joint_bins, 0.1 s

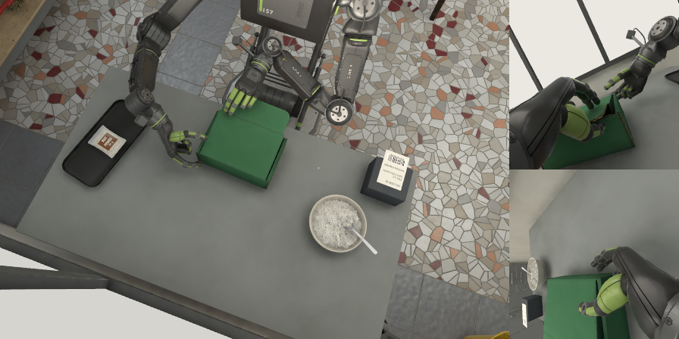R joints 46 34 -34 82 90 -67 72, 564 -94 93, -20 96 -18, 75 3 -66, 70, tips 15 4 125, 24 90 125, 6 89 125, -10 40 66, -22 39 59. L joints 46 12 -87 129 -37 -102 83, 403 -57 105, 71 -22 -67, -70 -6 -72, 32, tips 15 -24 124, 24 -71 125, 6 -70 125, -10 -40 65, -21 -39 60. Torso joints 330. Base. Camera 893 154 1134, -30 -7 -95, -34 94 4

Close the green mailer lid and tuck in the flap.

129 128 128 127 129 127 142 202 128 128 128 128 128 128 128 128 128 128 128 128 128 128 128 130 129 133 135 134 128 121 83 128 128 128 128 128 128 128 128 128 128 128 128 128 128 128 128 128 128 128
